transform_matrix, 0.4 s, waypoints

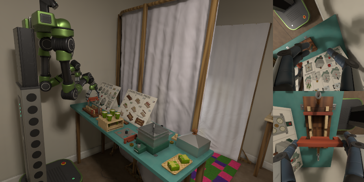R 448 43 963, -1 0 -100, -100 -7 1, 117, tips 0 -63 146, 12 74 147, -12 69 146. L 381 252 1072, 5 0 -100, 57 82 3, 46, tips 0 32 145, 12 -31 146, -12 -31 146. Base. Camera -316 -1422 1436, 67 71 -23, 74 -67 6
right matrix: 0.072 -0.997 -0.009 0.448 -0.997 -0.072 -0.005 0.043 0.004 0.009 -1.000 0.963; gripper: 0.117; thumb: 0.000 -0.063 0.146; index: 0.012 0.074 0.147; middle: -0.012 0.069 0.146
left matrix: -0.820 0.570 0.053 0.381 0.571 0.821 0.004 0.252 -0.041 0.033 -0.999 1.072; gripper: 0.046; thumb: 0.000 0.032 0.145; index: 0.012 -0.031 0.146; middle: -0.012 -0.031 0.146
base: 0.000 0.000 0.000

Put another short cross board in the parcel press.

right matrix: 0.067 -0.998 -0.011 0.450 -0.998 -0.067 0.002 0.037 -0.002 0.011 -1.000 0.904; gripper: 0.102; thumb: 0.000 -0.053 0.148; index: 0.012 0.073 0.147; middle: -0.012 0.054 0.150
left matrix: -0.820 0.570 0.054 0.381 0.571 0.821 0.004 0.252 -0.042 0.034 -0.999 1.072; gripper: 0.047; thumb: 0.000 0.033 0.145; index: 0.012 -0.032 0.146; middle: -0.012 -0.032 0.146
